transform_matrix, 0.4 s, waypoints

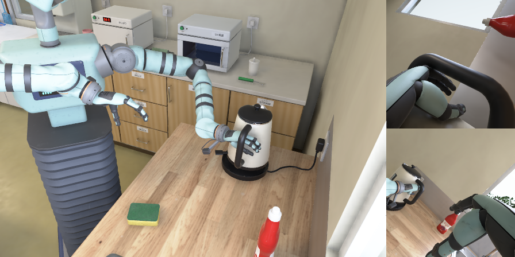R 433 186 315, 16 40 -90, 55 73 42, 81, tips 13 -10 103, 18 85 105, 3 89 105. L 512 573 147, 65 60 -47, -56 -5 -83, 29, tips 14 -19 104, 18 -60 105, 3 -61 105. Camera 1164 61 796, -75 33 -57, 38 92 3
right matrix: -0.822 0.548 0.157 0.433 0.560 0.726 0.399 0.186 0.104 0.416 -0.904 0.315; gripper: 0.081; thumb: 0.013 -0.010 0.103; index: 0.018 0.085 0.105; middle: 0.003 0.089 0.105
left matrix: 0.523 -0.555 0.646 0.512 -0.796 -0.048 0.603 0.573 -0.304 -0.830 -0.467 0.147; gripper: 0.029; thumb: 0.014 -0.019 0.104; index: 0.018 -0.060 0.105; middle: 0.003 -0.061 0.105

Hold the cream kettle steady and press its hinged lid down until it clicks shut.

right matrix: -0.822 0.548 0.158 0.432 0.560 0.726 0.400 0.185 0.104 0.417 -0.903 0.315; index: 0.018 0.089 0.104; middle: 0.003 0.090 0.105
left matrix: 0.515 -0.579 0.632 0.510 -0.792 -0.039 0.609 0.571 -0.328 -0.814 -0.479 0.150; gripper: 0.039; thumb: 0.004 -0.009 0.104; index: 0.019 -0.062 0.105; middle: 0.003 -0.063 0.105
